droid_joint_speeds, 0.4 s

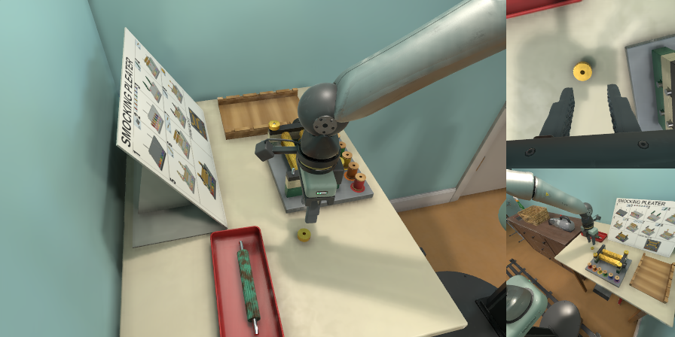R joints 3 34 -13 96 9 51 -10, 570 -115 84, 0 0 -100, -17 -99 0, 35. Torso joints 457. Camera 761 275 612, -15 -69 -71, -98 22 -1

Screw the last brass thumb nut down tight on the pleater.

[0.01, 0.06, 0.08, 0.01, -0.06, -0.08, -0.25, 0.68, 0.000]
